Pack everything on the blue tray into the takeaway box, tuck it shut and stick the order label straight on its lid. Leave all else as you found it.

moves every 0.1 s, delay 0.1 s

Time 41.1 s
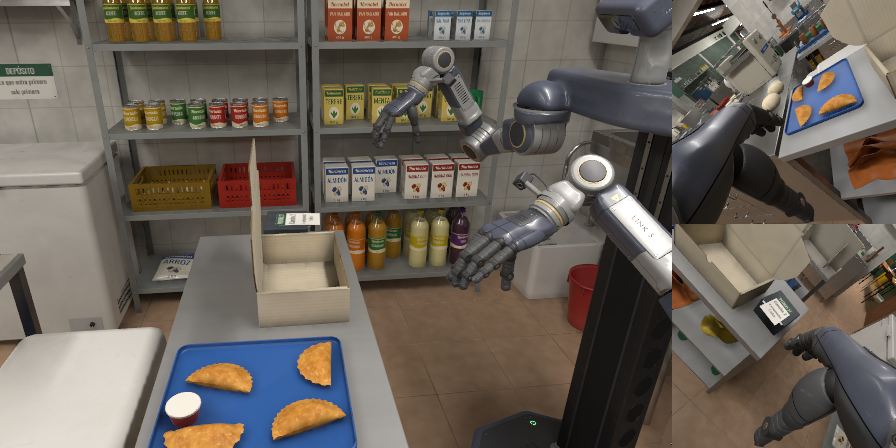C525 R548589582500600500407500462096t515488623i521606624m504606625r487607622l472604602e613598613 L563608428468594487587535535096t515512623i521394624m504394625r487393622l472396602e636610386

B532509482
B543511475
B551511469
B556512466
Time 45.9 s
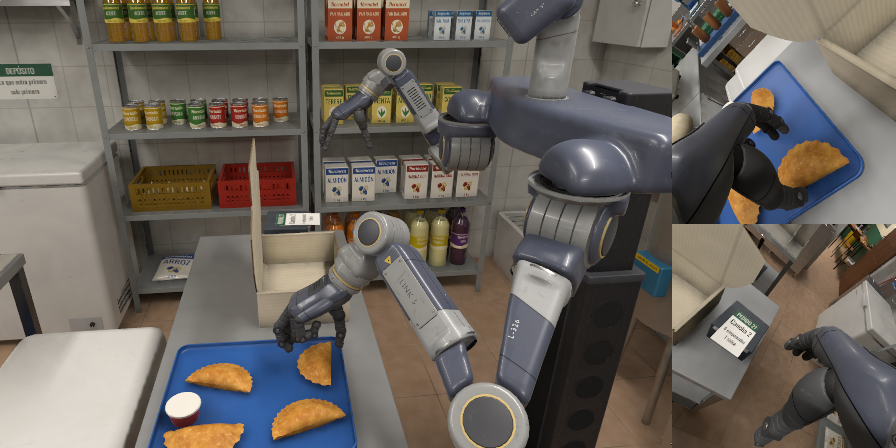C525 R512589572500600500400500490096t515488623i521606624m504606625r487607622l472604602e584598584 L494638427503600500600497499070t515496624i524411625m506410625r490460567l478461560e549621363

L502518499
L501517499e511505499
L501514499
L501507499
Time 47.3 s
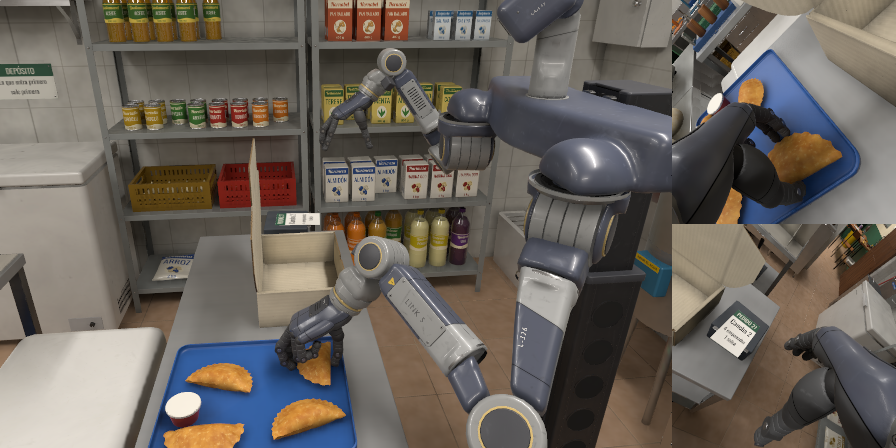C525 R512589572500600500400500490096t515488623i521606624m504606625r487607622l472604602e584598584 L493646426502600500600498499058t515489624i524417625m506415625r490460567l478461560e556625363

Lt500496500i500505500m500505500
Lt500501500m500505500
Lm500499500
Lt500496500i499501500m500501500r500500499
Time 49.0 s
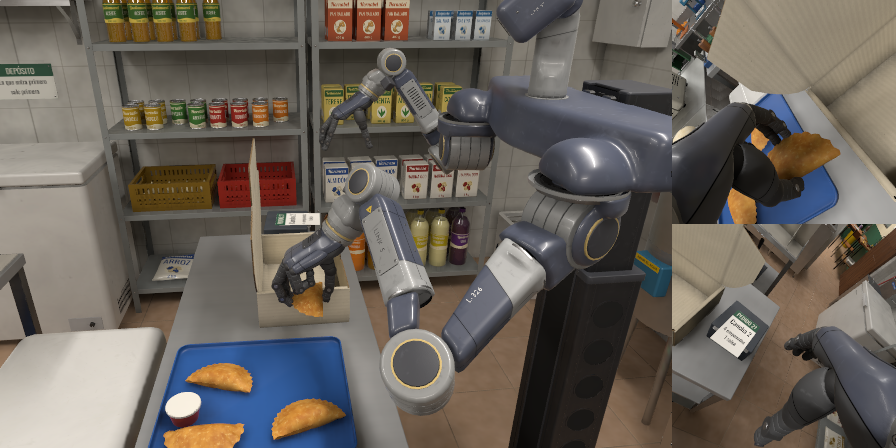C525 R512589572500600500400500490096t515488623i521606624m504606625r487607622l472604602e584598584 L490623444503600500600497503048t515484624i524421626m506421625r490459557l479459552e527610378

L491499548500498501500e479488542
L492500548r499499499e483489543
L492499548501498500500e487488544
L491499548501498500500e491489544
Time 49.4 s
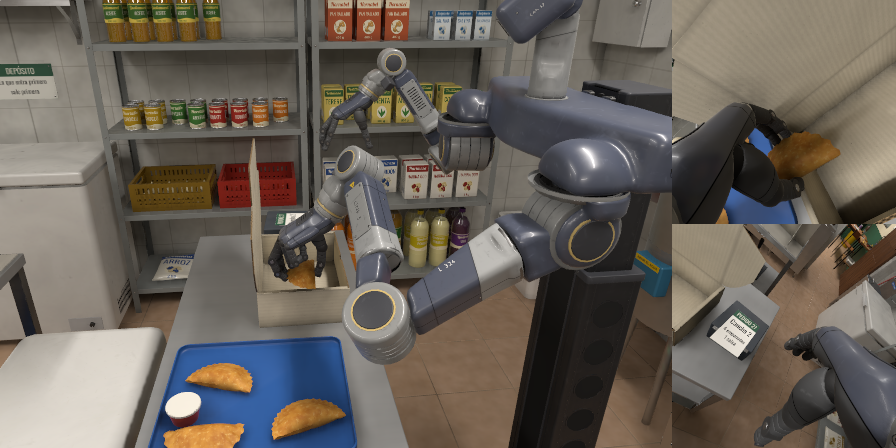C525 R512589572500600500400500490096t515488623i521606624m504606625r487607622l472604602e584598584 L486623466503600499600497505048t515484624i524421626m506421625r490458556l478459551e518604397

L491499548501498501500e494488544
L492499548e496485544
L492499549500498501500e499483544
L492499548
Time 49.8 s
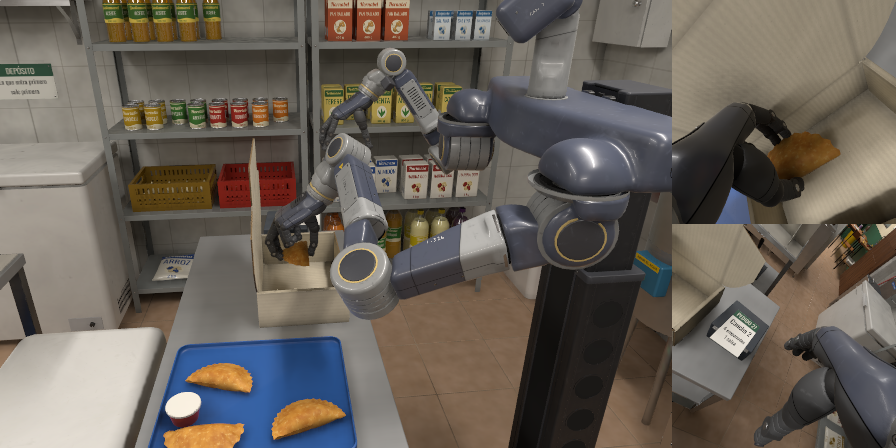C525 R512589572500600500400500490096t515488623i521606624m504606625r487607622l472604602e584598584 L482623487503600500600497508048t515484624i524421626m506421625r490458556l478459551e515598416

L493499540501499500500
L497499521
hold
hold
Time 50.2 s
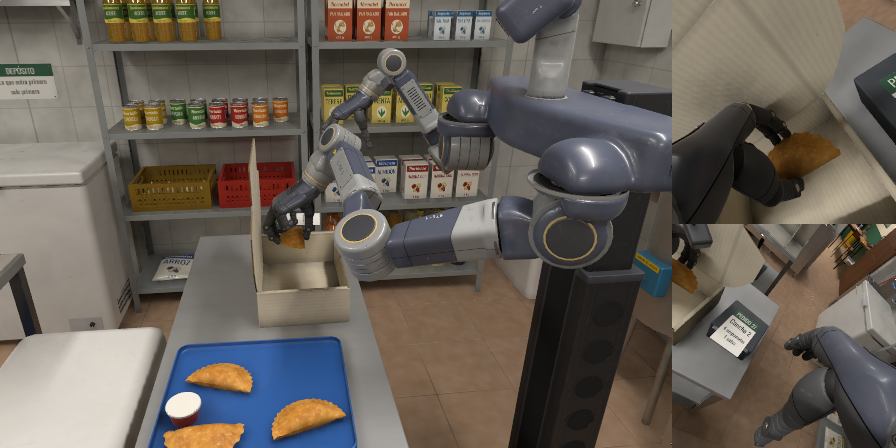C525 R512589573500600500400500490096t515488623i521606624m504606625r487607622l472604602e584598584 L479623504503600500599497510048t515484624i524421626m506421625r490458556l478459551e517593432

hold
hold
L501514500
L501528500
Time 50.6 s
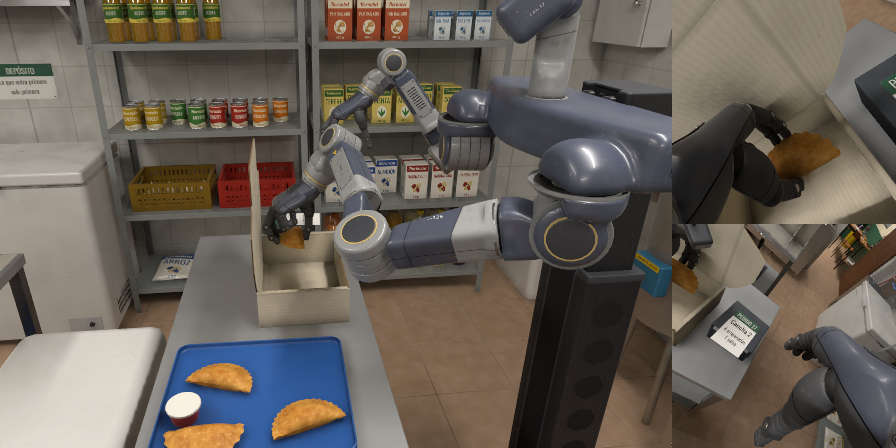C525 R512589572500600500400500490096t515488623i521606624m504606625r487607622l472604602e584598584 L479623504503600501599497510048t515484624i524421626m506421625r490458556l478459551e517593431

L501534498
L501533498
L502531499e504512498
L502526499
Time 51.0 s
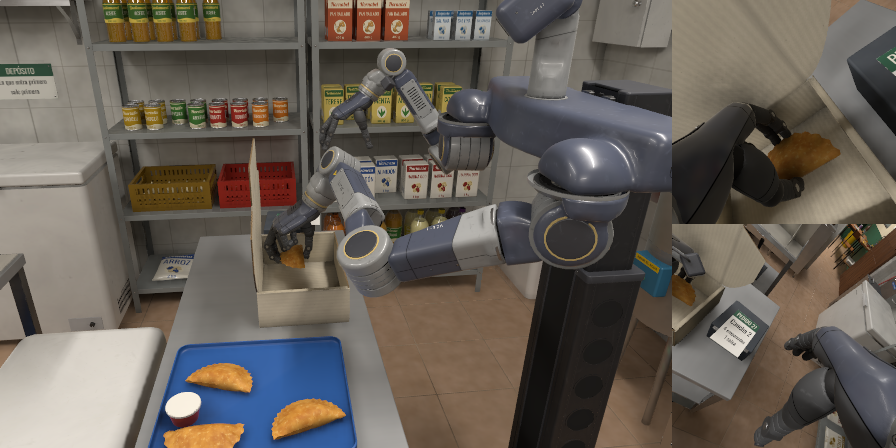C525 R512589572500600500400500490096t515488623i521606624m504606625r487607622l472604602e584598584 L479636504503600500599497510048t515484624i524421626m506421625r490458556l478459551e519601430

L501520499
L501513499
L502506499
hold
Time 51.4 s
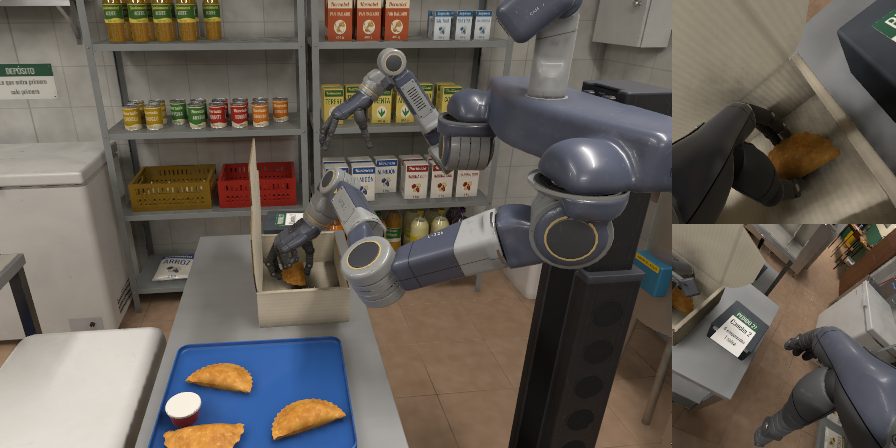C525 R512589572500600500400500490096t515488623i521606624m504606625r487607622l472604602e584598584 L479646504503600500599497510048t515484624i524421626m506421625r490458556l478459551e520604429

hold
Lt501492499i499504499m500504499r500499500
Lt500497500i500501500m500501500
Lt500501500i500499500m500499500r500501500
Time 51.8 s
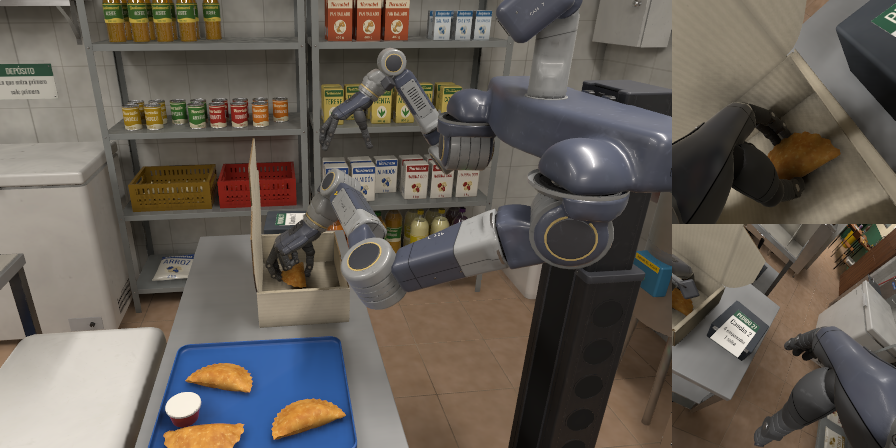C525 R512589572500600500400500490096t515488623i521606624m504606625r487607622l472604602e584598584 L479646504503600501599497510049t516484624i524420625m506421625r490457556l478459551e520605429

Lt500502500i500498500m500498500r500501500
Lt500503500i500497500m500497500
Lt500504500i500496500m500496500
Lt500507500i500494500m500494500r500500503l500501503
Li500496500r500501504
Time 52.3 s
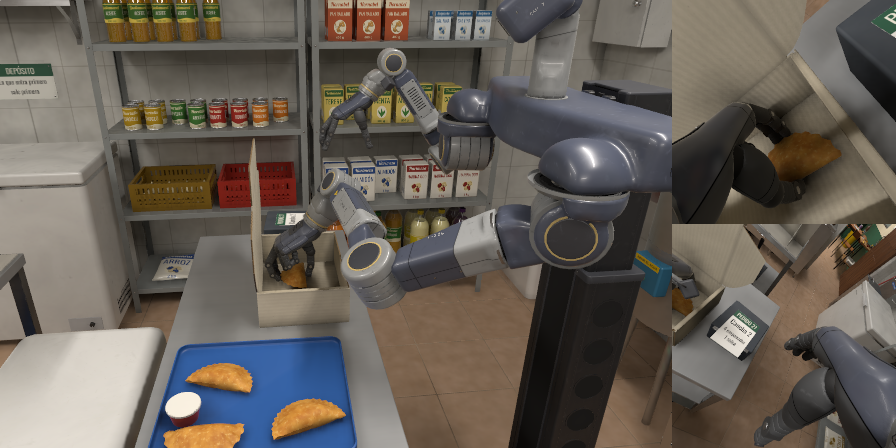C525 R512589572500600500400500490096t515488623i521606624m504606625r487607622l472604602e584598584 L479646504503600501599497510056t515488624i524417626m506417625r490458556l478459551e520605429

Lr500501507l501502506
Ll501501503
L501496499r500500504
L501477499l500500502
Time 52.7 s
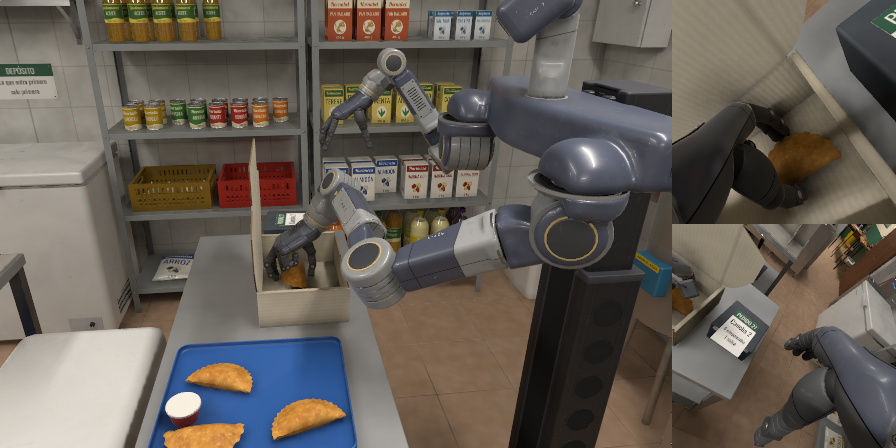C525 R512589572500600500400500490096t515488623i521606624m504606625r487607622l472604602e584598584 L479646504503600501599497510066t515494624i524413626m506413625r490459563l479461556e520605429

L501457499r500500502l500501502
L502450498l500500502e492476504
L505455493500501500500l501500502e492478499
L510469478500507500500
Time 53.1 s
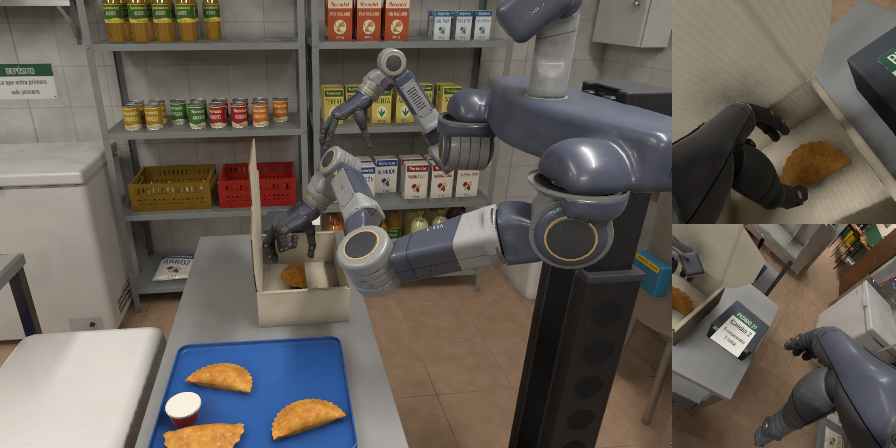C525 R512589572500600500400500490096t515488623i521606624m504606625r487607622l472604602e584598584 L479632504503600501599497510066t515494624i524413626m506413625r490459565l478461558e518598430

L515485464500513500500l500500501
L518495454500516500500
L520499451500517500500e502516446
L522500451499517500500e507515445
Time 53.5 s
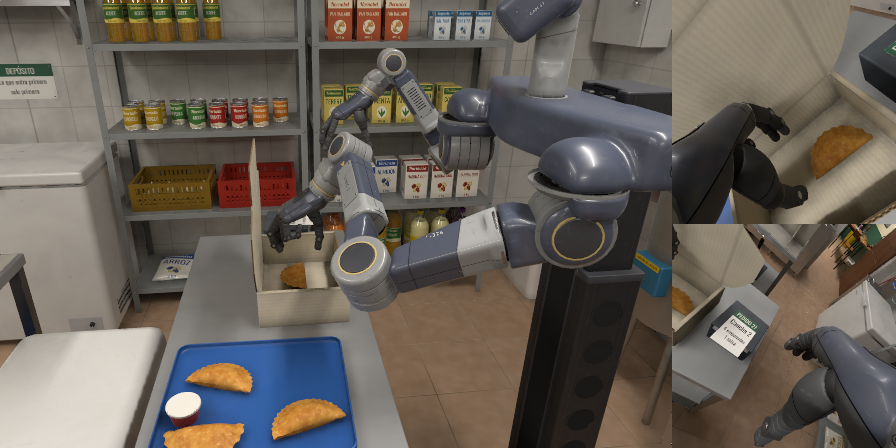C525 R512589572500600500400500490096t515488623i521606624m504606625r487607622l472604602e584598584 L485623490502600500600498494066t515494624i524413626m506413625r490459566l478461560e515600415

L522500452499517500500e512515446
L521500452500517499500e518516447
L520501451500517499500e524516447
L517502450500517500500e530515449
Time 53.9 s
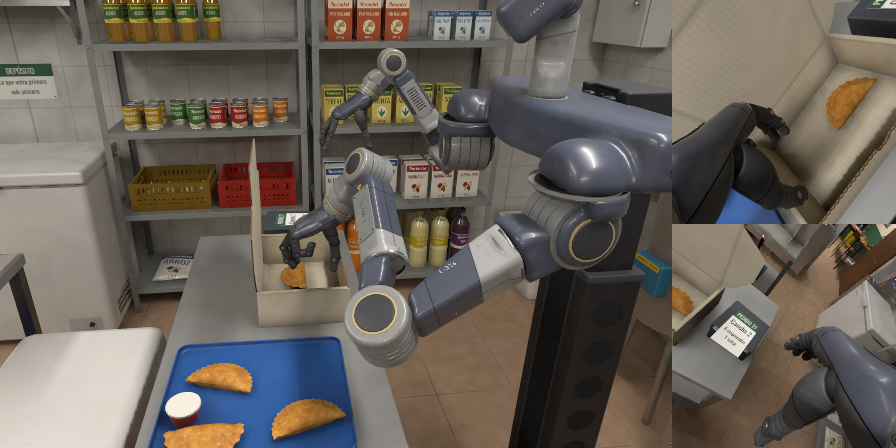C525 R512589572500600500400500490096t515488623i521606624m504606625r487607622l472604602e584598584 L493623469502600500595498468066t515494624i524413626m506413625r490459566l478461560e520607391

L513503450499517500500e535515451
L508504450499516499500e540514456
L503506450500516499500e544513461
L498508450500517500500
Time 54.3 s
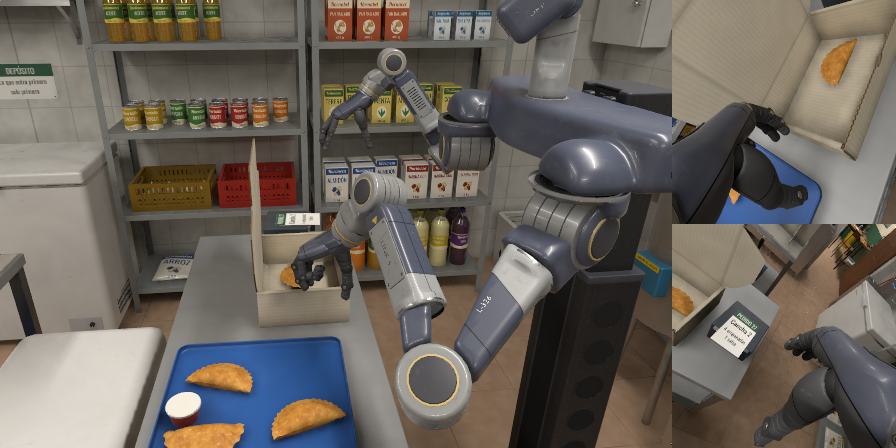C525 R512589572500600500400500490096t515488623i521606624m504606625r487607622l472604602e584598584 L499624447502600499584498446066t515494624i524413626m506413625r490459566l478461560e536614369

L495509449500517500500
L492509449499517500500
L491509449499517500500
L492509449500517500500
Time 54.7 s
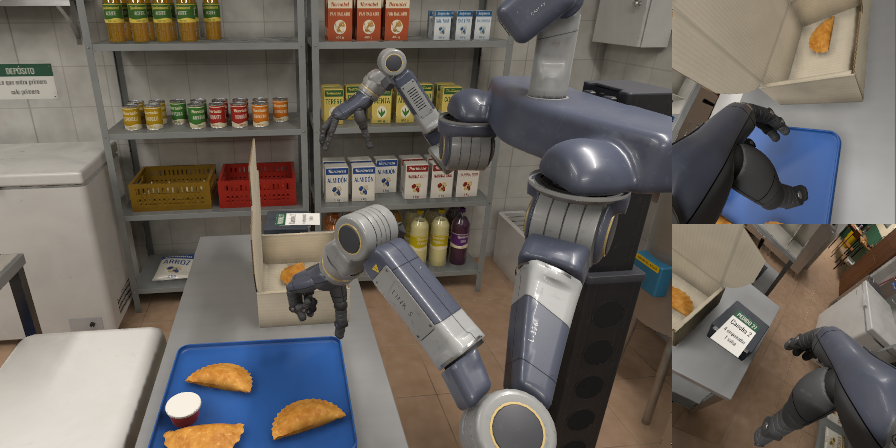C525 R512589572500600500400500490096t515488623i521606624m504606625r487607622l472604602e584598584 L496628426502600499568498426066t515494624i524413626m506413625r490459566l478461560e554618357

L492510449500517500500
L492510449499517500500
L493509452499516500500e505489490
L496505470500510501500
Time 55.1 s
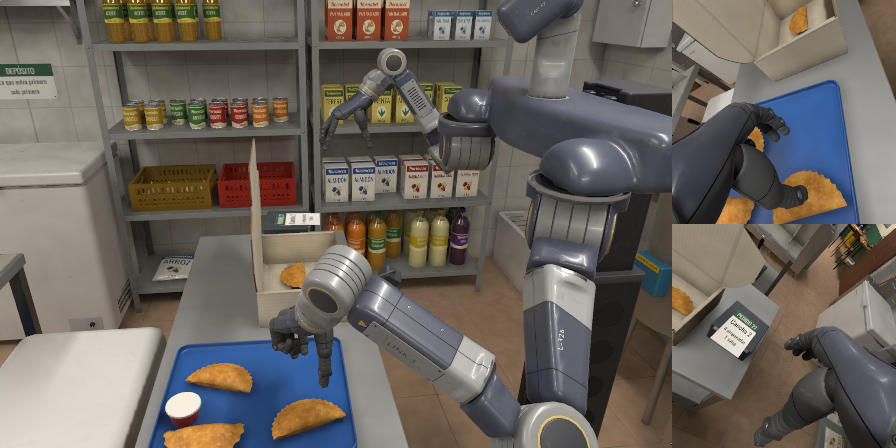C525 R512589572500600500400500490096t515488623i521606624m504606625r487607622l472604602e584598584 L492632404502600498547498412066t515494624i524413626m506413625r490459566l478461560e562618353

L499501490
L501499500499501500500
L501499501
L501502500t500502500i500497500m500497500
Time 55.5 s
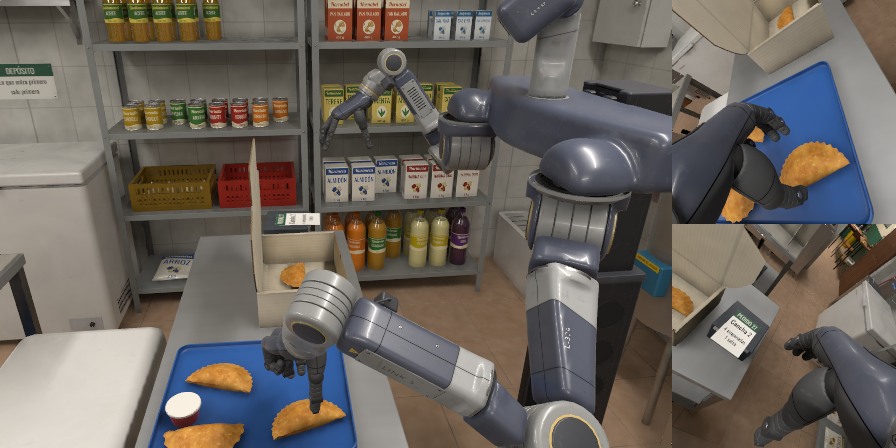C525 R512589572500600500400500490096t515488623i521606624m504606625r487607622l472604602e584598584 L491634396501600498538498408066t515494624i524413626m506413625r490459566l478461560e563616351

L500511500
L499520500500499500500m500498500
L500522500
L501520500
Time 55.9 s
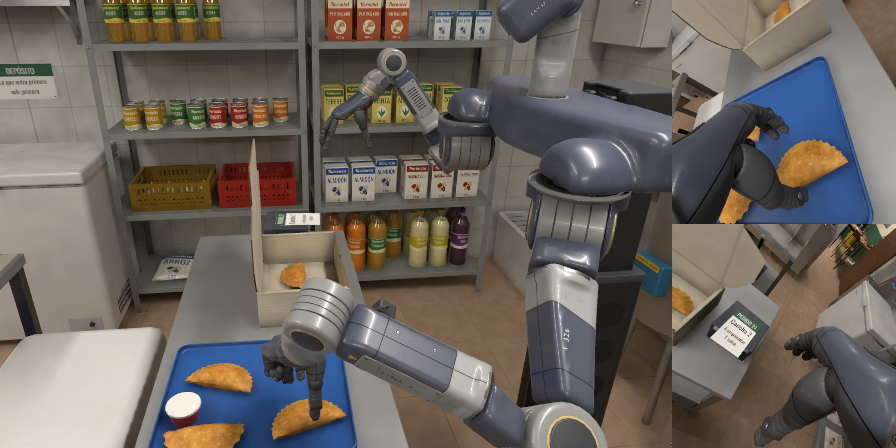C525 R512589572500600500400500490096t515488623i521606624m504606625r487607622l472604602e584598584 L491638396501600498539497408070t515495624i524410626m506410625r490459566l478461560e563618352

L501517500
L500515500
L501509500
hold
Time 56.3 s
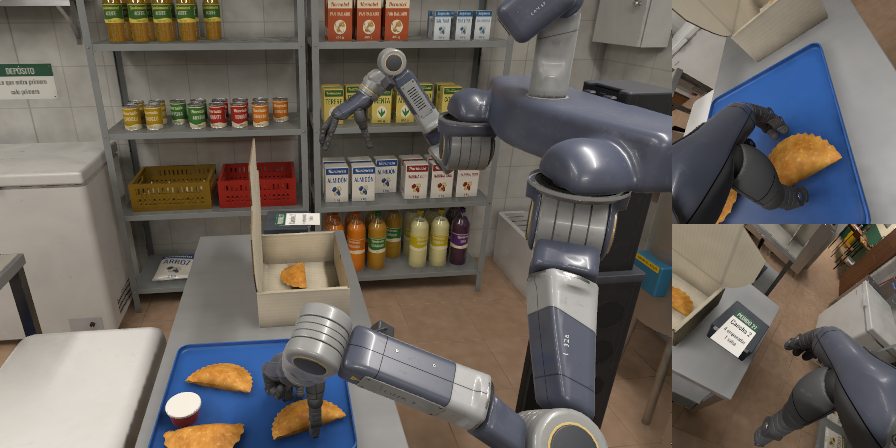C525 R512589572500600500400500490096t515488623i521606624m504606625r487607622l472604602e584598584 L490646396501600498539498408070t515496624i524410626m506410625r490459566l478461560e566622355

hold
hold
L501502499t500495500i500504500m500505501
hold
Lt500495500i500504500
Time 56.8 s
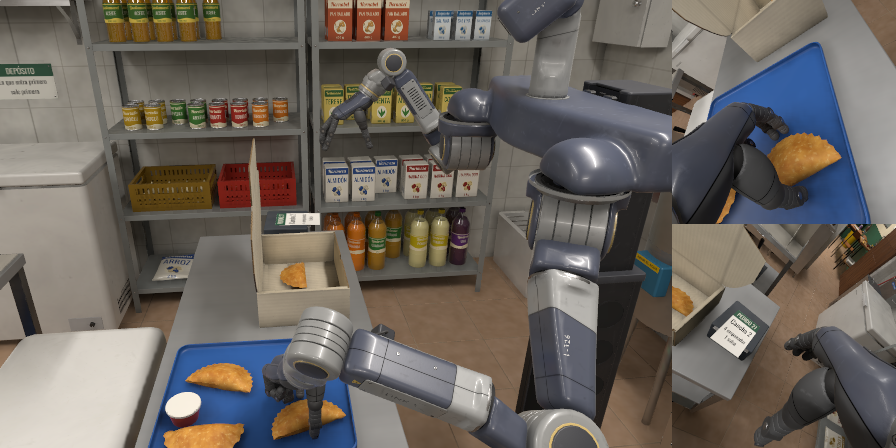C525 R512589572500600500400500490096t515488623i521606624m504606625r487607622l472604602e584598584 L490646397501600499539499408067t515493624i524412626m506411625r490459566l478461560e566622355

Lt500496500i500505500m500505500
Lt499496500m500505500
Lt499496500i500505500m500505500
Lt500496500m500505500
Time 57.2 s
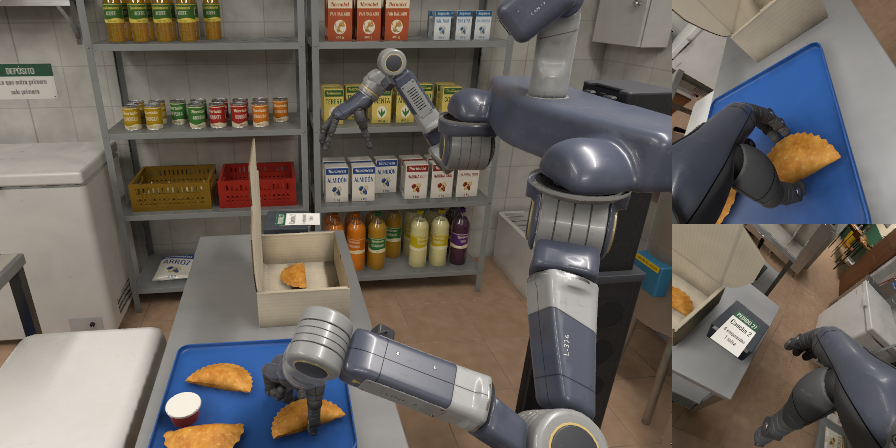C525 R512589572500600500400500490096t515488623i521606624m504606625r487607622l472604602e584598584 L490646397501600499539499408058t515488624i524415625m506415625r490459566l478461560e566622355

Lt500496500i500505500m500505500
Li500505500m500505500
Lt500501500m500499500
Li500505500m500499500
Lt500501500
hold
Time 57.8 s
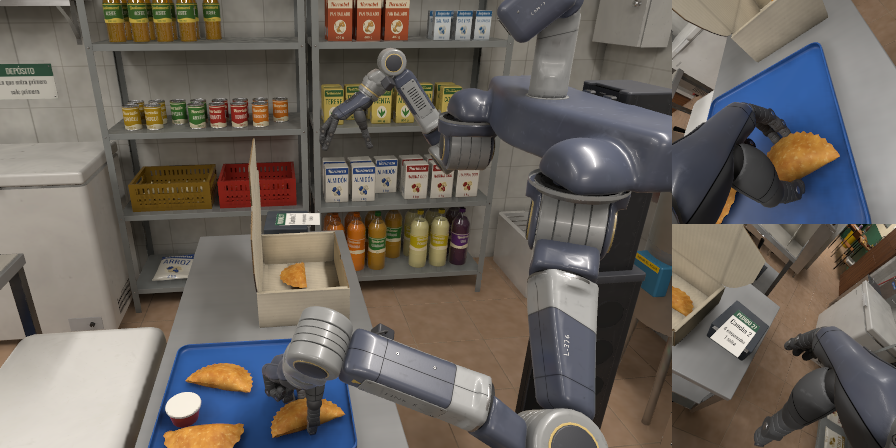C525 R512589572500600500400500490096t515488623i521606624m504606625r487607622l472604602e584598584 L490646397501600499539499408055t515487625i524418625m506417625r490459566l478461560e566622355

Li499501500
Lt500496500i499502500m500502500
Lt501491499i499504500m500504500r500500498l501499498
Lt501488499i499506500m500506500r500500497
Li499507500r500500497l501500497
L501494499t500490499i499508499m500507499r500500497l501500498
L501479499i499509499m500507499r500500497l500500498e492488492
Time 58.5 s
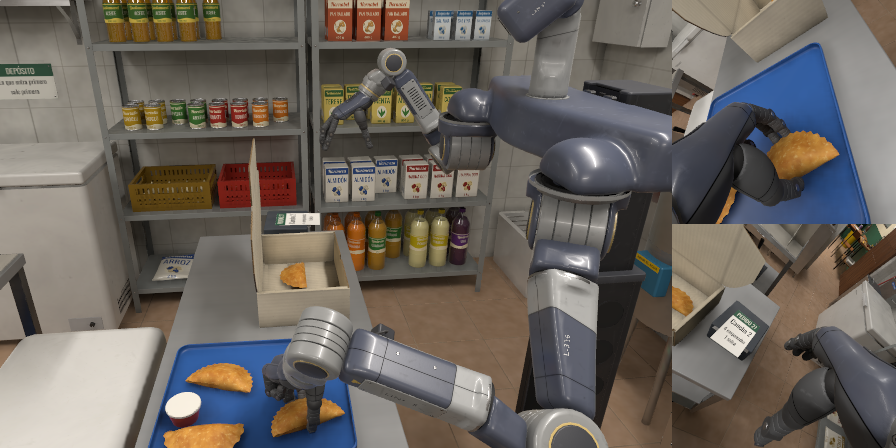C525 R512589572500600500400500490096t515488623i521606624m504606625r487607622l472604602e584598584 L490646397501600499539499408051t515484624i524418626m506418625r490459563l479460557e566622355

L500467507499501500500t500489498r500500497l500500498e486482490
L500463519500503500500r500500497l500500498e479482494
L499465530500504500500e474483499
L498468535500505500500i500506500r500499497l500499498e471482502
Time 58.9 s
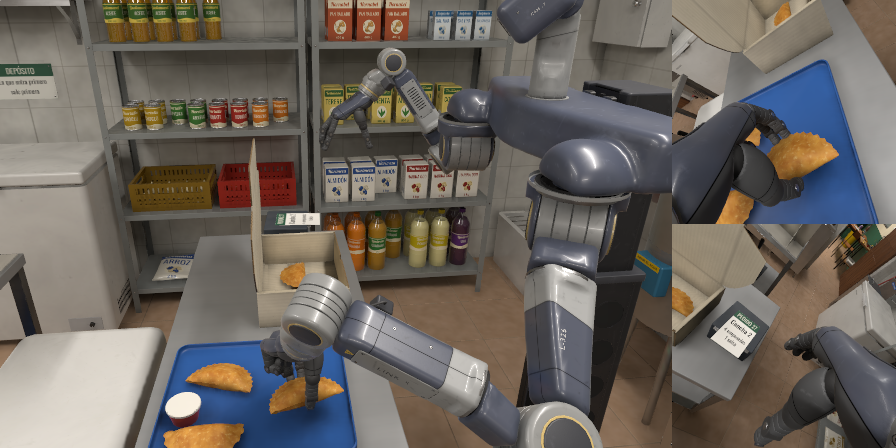C525 R512589572500600500400500490096t515488623i521606624m504606625r487607622l472604602e584598584 L490635400501600498537498407048t515484624i523420625m506420625r490460560l479460554e561616352

L498473539500505500500e470484506
L498481542500505500500e470487510
L498489545500505500500r500499499l500499498e471490514
L497495547501505500500e472493517
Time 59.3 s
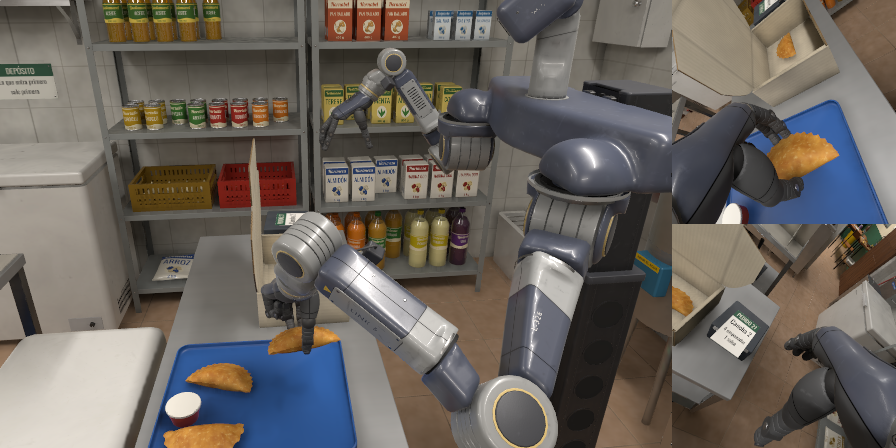C525 R512589572500600500400500490096t515488623i521606624m504606625r487607622l472604602e584598584 L489624417501600497530497405048t515484624i524421626m506420625r490459557l478459552e548609355

L497499548501505500500e473494520
L497500548500505501500r499499499
L498499548500505501500
L498499548501505500500
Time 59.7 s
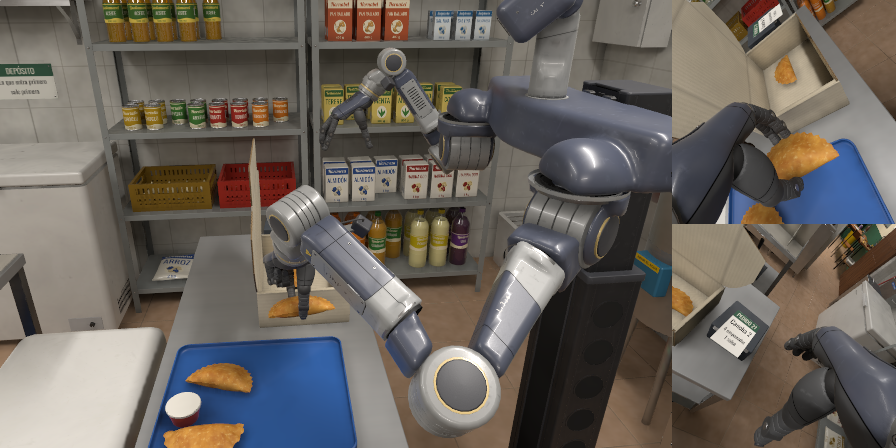C525 R512589572500600500400500490096t515488623i521606624m504606625r487607622l472604602e584598584 L487622438501600497523497403048t515484624i524421626m506420625r490458556l478458551e535606364

L497499548501505500500
L497499548500505501500e476490530
L497499548500504501500e478488531
L498499547501504500500e481490533
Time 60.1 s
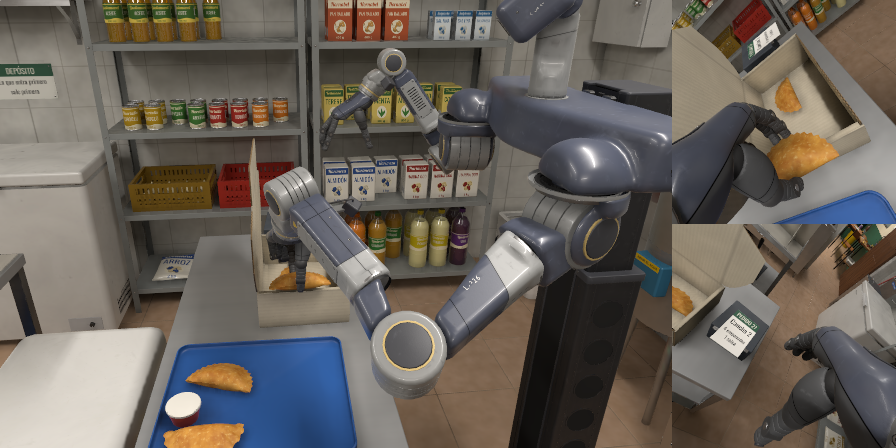C525 R512589572500600500400500490096t515488623i521606624m504606625r487607622l472604602e584598584 L486622460501600497515497401048t515484624i524421626m506420625r490457556l478458551e524603377

L499499536501504500500
L500499517
hold
hold
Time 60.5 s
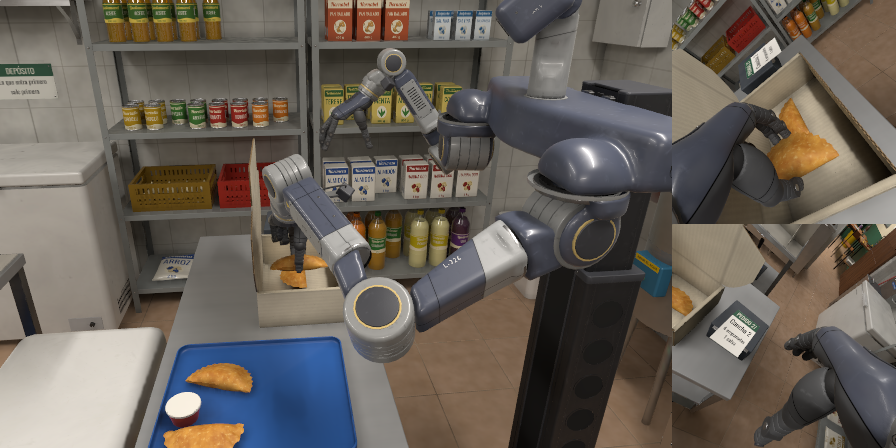C525 R512589573500600500400500490096t515488623i521606624m504606625r487607622l472604602e584598584 L485622476501600497510497401048t515484624i524421626m506420625r490457556l478458551e518599388

hold
hold
L501514500
L501529499
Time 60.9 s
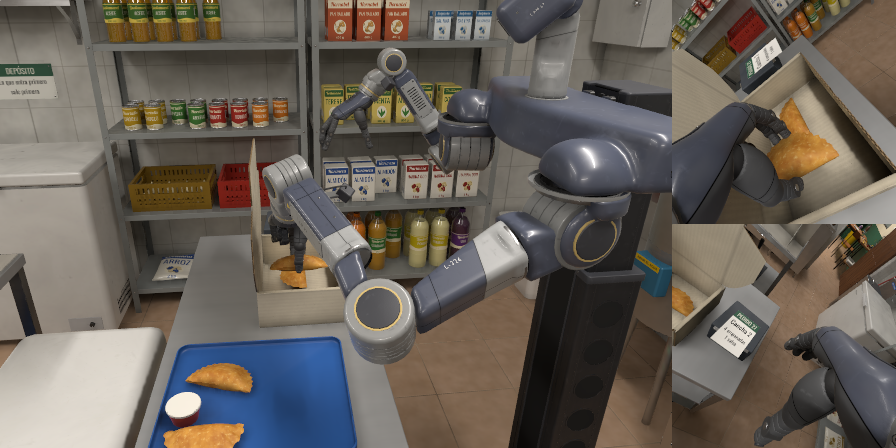C525 R512589572500600500400500490096t515488623i521606624m504606625r487607622l472604602e584598584 L485622475501600498510498401048t515484624i524421626m506420625r490457556l478458551e518599388

L502535498
L502533498
L501530499e507513499
L501526500e506510499
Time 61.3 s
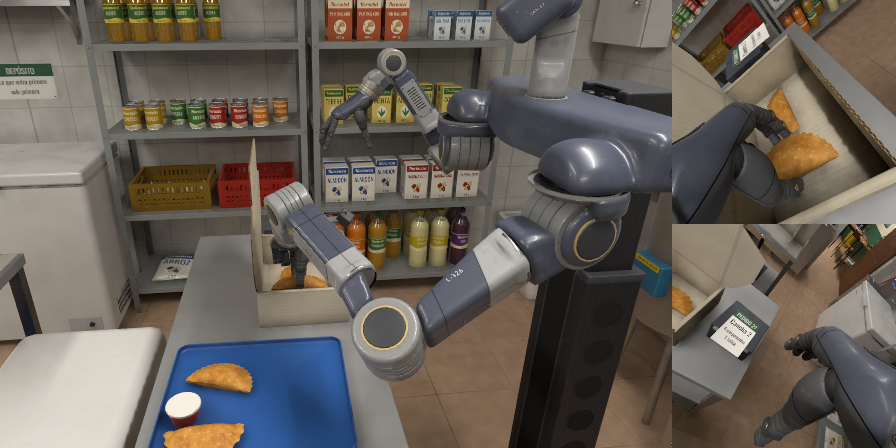C525 R512589572500600500400500490096t515488623i521606624m504606625r487607622l472604602e584598584 L485636475501600498510497401048t515484624i524421626m506420625r490457556l478458551e522608387

L501520500
L501513499
L501506499
hold
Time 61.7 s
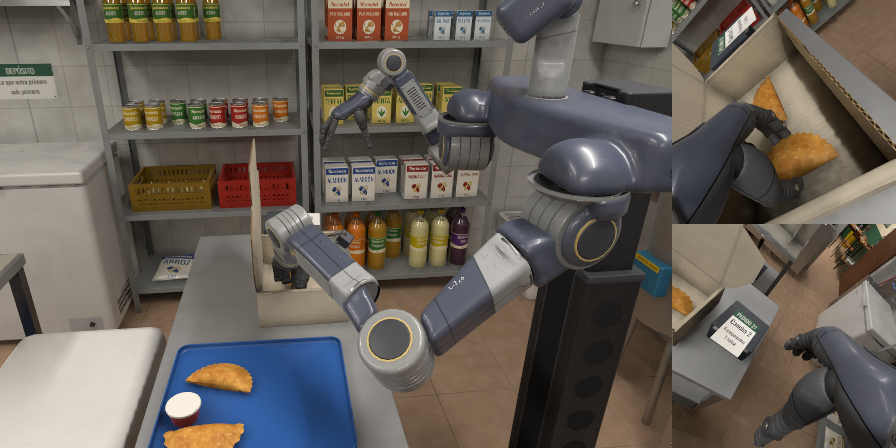C525 R512589572500600500400500490096t515488623i521606624m504606625r487607622l472604602e584598584 L485646475501600498510498401048t515484624i524421626m506420625r490457556l478458551e524611387

hold
hold
Lt501495500i500503500m500503500
Lt499500500i500501500m500501500
Lt500501500i500499500m500498500
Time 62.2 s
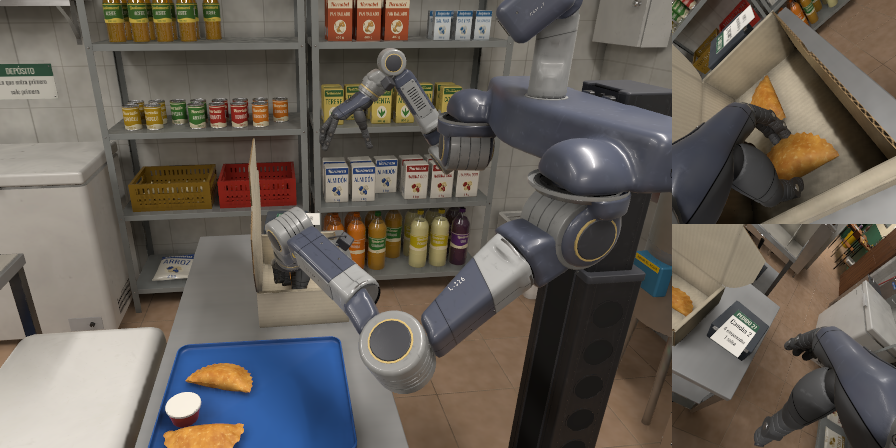C525 R512589572500600500400500490096t515488623i521606624m504606625r487607622l472604602e584598584 L485646475501600498510498401049t515485624i524420626m506420625r490457556l478458551e524612387

Lt500502500i500497500m500497500
Lt500503500i500496500m500496500
Lt500508500i500493500m500493500r500501502l500501501
Li500495500m500496500r501503503l501503503
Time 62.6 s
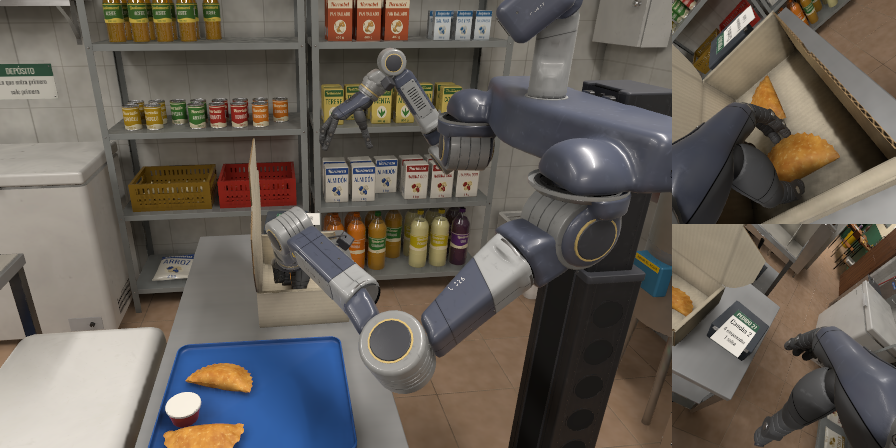C525 R512589572500600500400500490096t515488623i521606624m504606625r487607622l472604602e584598584 L485646475501600498510498401056t514488624i524417626m506416625r490457556l478458551e524612387

Lr500502506l501502505
Lr500501504
Lr500500503l500500502
L501488499r500500502l500500502
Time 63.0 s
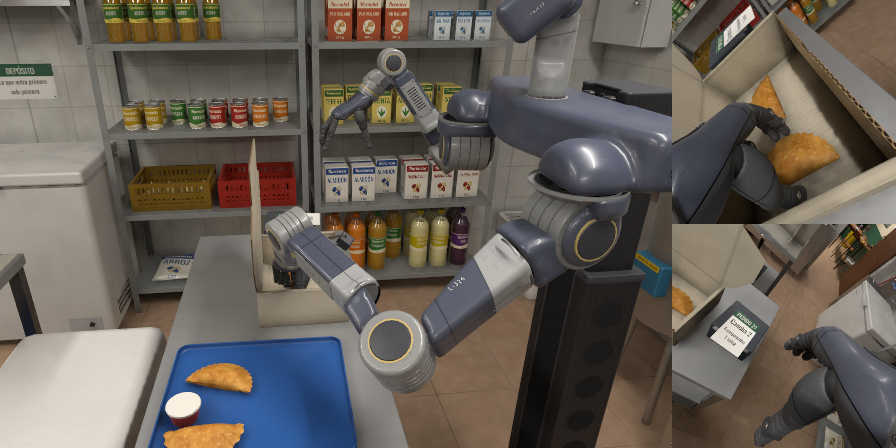C525 R512589572500600500400500490096t515488623i521606624m504606625r487607622l472604602e584598584 L485646475501600498510498401066t514494624i524413626m506413625r490460562l479461556e524612387

L501467499r500500502
L502452498r500500502l501500502
L502450496r500500502e487473499
L503461486r500500502l500500502
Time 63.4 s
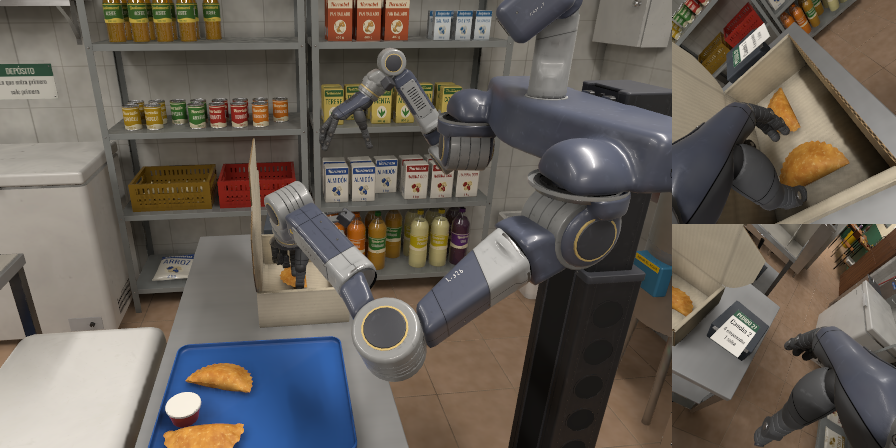C525 R512589572500600500400500490096t515488623i521606624m504606625r487607622l472604602e584598584 L485631475501600498510498401066t514494624i524413626m506413625r490460564l479461558e521606387

L505478468500501500500
L507491455500502500500r500500501l500500501
L508498449500503500500
L508499448e522506467
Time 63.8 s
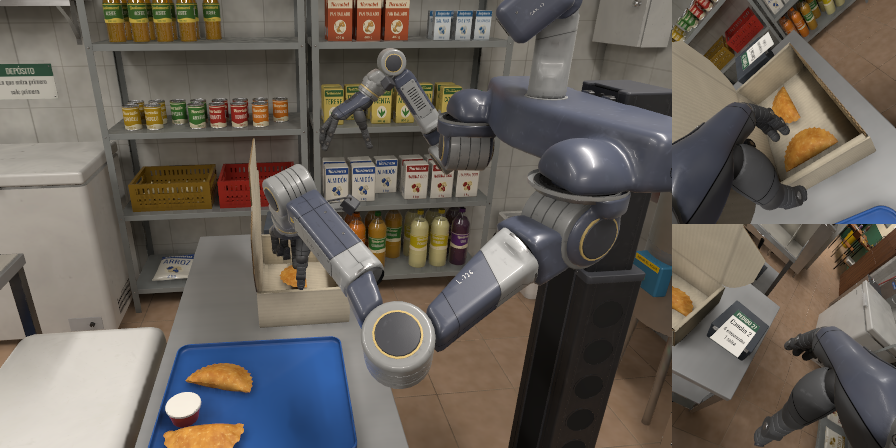C525 R512589572500600500400500490096t515488623i521606624m504606625r487607622l472604602e584598584 L487623461500600498508498400066t514494624i524413626m506413625r490460566l478461559e523603379

L508500448500502500500
L507500449499503500500
L504501451499503499500
L497503456500502499500
